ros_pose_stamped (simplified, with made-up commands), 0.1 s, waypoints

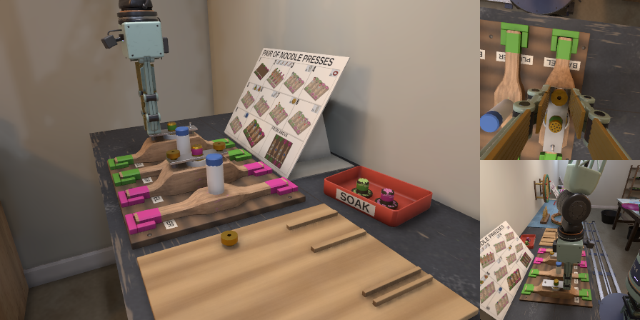R 548 177 98, 0 0 -100, 2 100 0, 35. Camera 398 -697 329, 38 85 -37, 90 -42 -3
pose: {position: {x: 0.5481, y: 0.1774, z: 0.0979}, orientation: {x: -0.011, y: -1.000, z: 0.000, w: 0.002}}
gripper: {position: 0.0349}

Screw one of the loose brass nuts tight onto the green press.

pose: {position: {x: 0.5481, y: 0.1765, z: 0.0980}, orientation: {x: 0.035, y: -0.999, z: -0.002, w: 0.001}}
